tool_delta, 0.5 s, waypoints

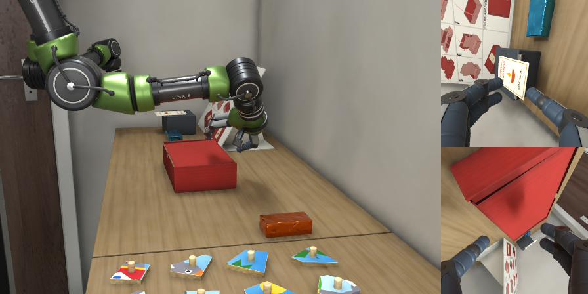R 16 282 1114, -42 61 67, -87 -49 -10, 71, tips 0 -44 145, 12 45 147, -12 43 147. L -268 272 1657, 79 59 18, -57 81 -16, 33, tips 0 26 145, 12 -24 146, -12 -24 147. Base. Camera 394, 0 26 97, 100 0 0

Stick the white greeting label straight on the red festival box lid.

R516515476517502551458t500522500i500477500m500478500 L496517549534504502484t500492500i500507500m500509500 B500500500
